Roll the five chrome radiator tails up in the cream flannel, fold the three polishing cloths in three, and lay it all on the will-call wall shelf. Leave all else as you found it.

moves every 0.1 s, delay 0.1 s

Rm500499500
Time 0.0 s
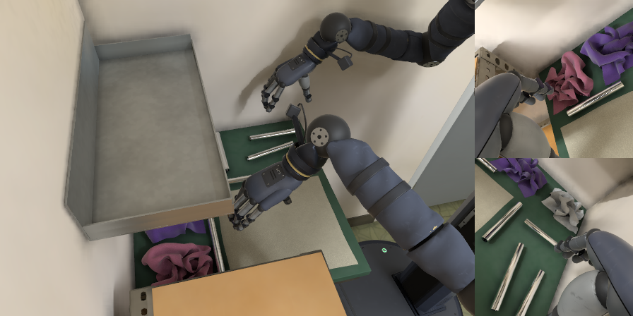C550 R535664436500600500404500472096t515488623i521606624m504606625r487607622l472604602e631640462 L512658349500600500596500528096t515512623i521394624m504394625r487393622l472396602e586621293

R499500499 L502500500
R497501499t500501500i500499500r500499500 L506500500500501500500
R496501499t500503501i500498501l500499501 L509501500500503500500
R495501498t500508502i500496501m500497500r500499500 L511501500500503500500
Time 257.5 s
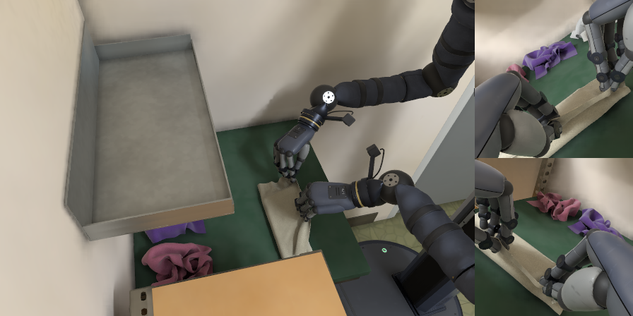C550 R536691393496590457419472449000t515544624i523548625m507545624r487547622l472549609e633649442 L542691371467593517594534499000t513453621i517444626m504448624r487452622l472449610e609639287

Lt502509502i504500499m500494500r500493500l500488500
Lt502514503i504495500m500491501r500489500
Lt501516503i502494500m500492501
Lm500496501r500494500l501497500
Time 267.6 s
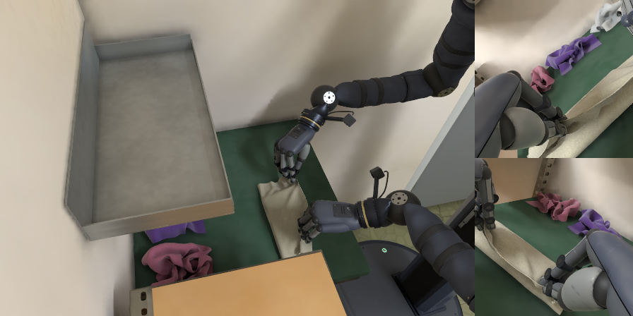C550 R536691393495590457419471449000t515544624i523548625m507545624r487547622l472549609e633649442 L540691356456590503590544494000t516456625i523446627m504452626r487453622l472451609e611638279

Re503498504 L507499500500490500500e503506511
R502501500500500502500e501497509 L506499500500490500500
Re502497509 L506500501500490500500
R501501501500501502500 L506501501500490501500
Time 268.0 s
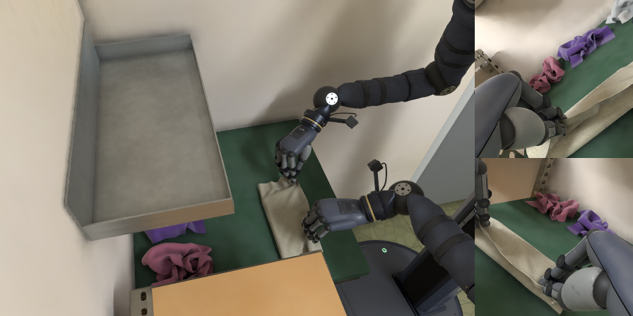C550 R536691392492590458420470449000t515544624i523549625m507545624r487547622l472549609e635648443 L543691355456590497590544507000t516456625i523446627m504452626r487453622l472451609e613641284

R502501501501501502500 L506502501499490501500
R502501500501500502500 L506503500499490501500
R502501500500500502500 L506502500500490501500
R502502500 L505502500500491501500
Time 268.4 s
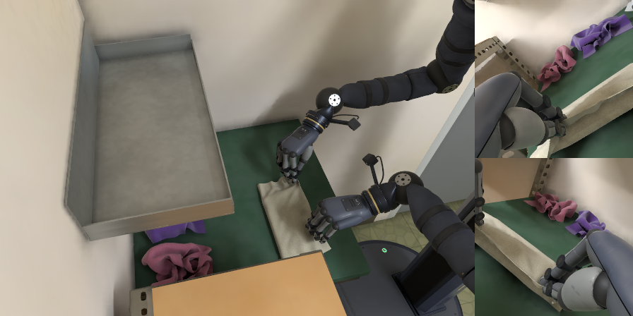C550 R537692393489591459420468449000t515544624i523549625m507545624r487547622l472549609e636648444 L546692356456589490587545520000t516456625i523446627m504452626r487453622l472451609e615644290

R502502500500500501500 L505502501499492501500
R501501500501500502500 L504501501499494501500
L503500501500496501500
L502501500500498500500
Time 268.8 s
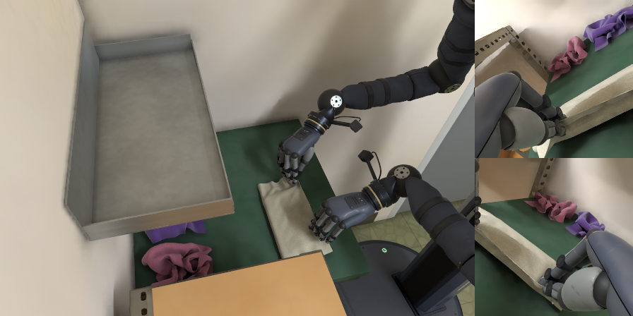C550 R537692393487590459421466450000t515544624i523549625m507545624r487547622l472549609e638648444 L548692356456588484583547530000t516455625i523446627m504452626r487453622l472451609e617646296

hold
hold
hold
hold
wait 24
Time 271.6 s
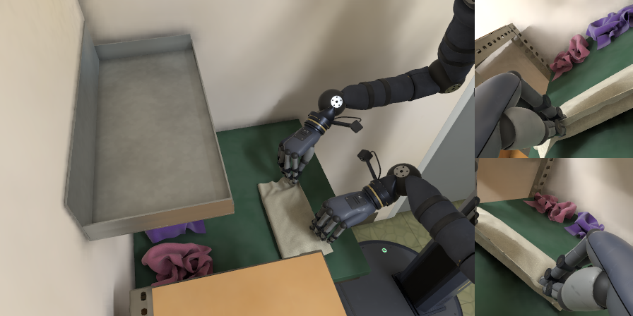C550 R537692393487591460421466449000t515544624i523549625m507545624r487547622l472549609e638648444 L548692356456588483583547531000t516455625i523446627m504452626r487453622l472451609e618647297

hold
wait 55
R500502500501501501500 L499502500500502500500
R500504500 L499504499501504499500
R501505500502501501500 L499505499501505498500
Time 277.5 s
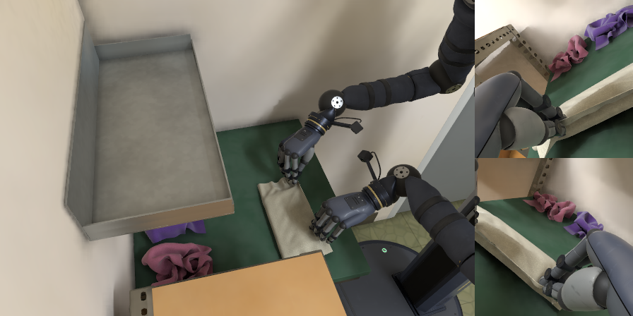C550 R537693393486591460420466450000t515544624i523549625m507545624r487547622l472549609e638648443 L548693356456588484583547530000t516455625i523446627m504452626r487453622l472451609e618646296

R500504499502501502500 L499505499500505498500
R500504499502501502500e502499501 L499504499500505499500
R500505500502501502500t505532482i496481491e501498504 L499504499501505499500t504463481
R500504501502501502500t503524488i497487494m498497497r500503500l500503500e502499502 L499504500501504498500t503473487i497519492m501506496r500497500l500497501
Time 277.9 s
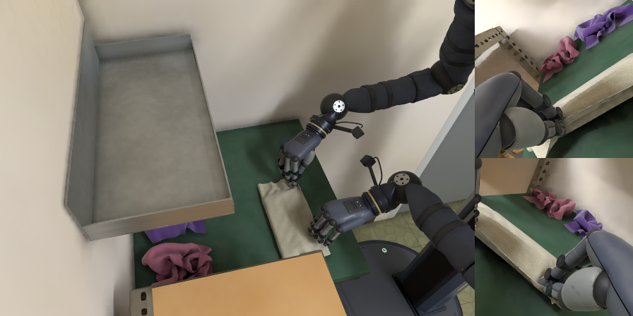C550 R537695393483592463421465450000t515544624i523549625m507545624r487547622l472549609e639648443 L547695355457590488586544524000t515455625i523446627m504452626r487453622l472451609e618646293

R501503500502501501500t501509496i498496498m498503500r500505500l499505500e503500499 L499503500501504498500t501488495i498511496m500501498
R501503500502501501500t501491500i500509500m499513501r500511500l500512500 L499502499500505498500t500509499i500496499m500489500r500488500l500490500
R501503499502501501500t501494501i500505500m499508502r500505500l500505500 L500502499500505498500t499503499i503504498m500497499r500497500l500497500e495495492
R502502500503501500500t501483501i499512499m499515502r500507499l501510500 L501502500501504498500t498511499i501493499m501489500r500492500l500491500
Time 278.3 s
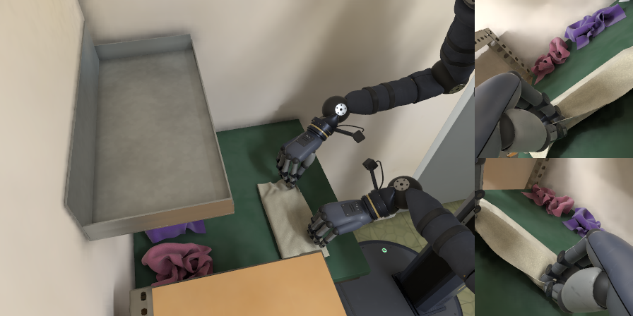C550 R537697393481592466420465450000t515544623i522555626m505550623r487554622l472557609e639647443 L547697355459591492589542518000t516458624i521444626m504447625r487446622l472445609e617645290

R503501501503501499500t500491501i499505499m499506501r500504500l500504500e502499502 L502502500501503498500t499506500i500498499m500497500r500497500l500496500
R503501501503501499500t500489500i499510500m500511500r500511500l500507500e501498506 L503502500500503497500t500512500i500489499m500489500r501492499l500490500
R503500500503501500500t500497500i500503500m500504500r500506500l500504500e501498504 L503501501500504497500t500504500i500497500m500497500r500495500l500495500
R505500500502501499500t500494500i500506500m500507500r500508500l500508500e503498503 L505500501501503497500t500508500i500491500m500492500r500490500l501492500
